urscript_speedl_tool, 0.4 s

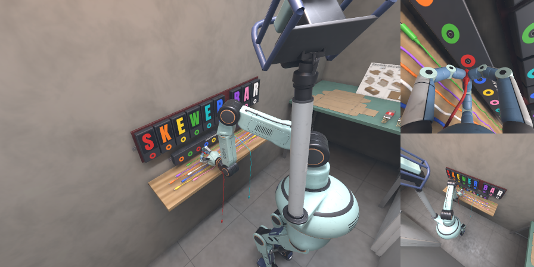R -63 796 951, -61 10 79, 65 -49 57, 6, tips 0 -12 132, 9 5 132, -10 6 132. Base. Camera 1661, -6 56 83, 99 10 0

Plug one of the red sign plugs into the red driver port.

speedl(in_tool([0.002, 0.000, 0.014, -0.02, 0.04, 0.00]), a=5)
rq_move(221)
set_thumb([0.000, 0.000, 0.000])
set_index([0.000, 0.000, 0.000])
set_middle([0.000, 0.000, 0.000])
set_base([0.000, 0.000, 0.000])
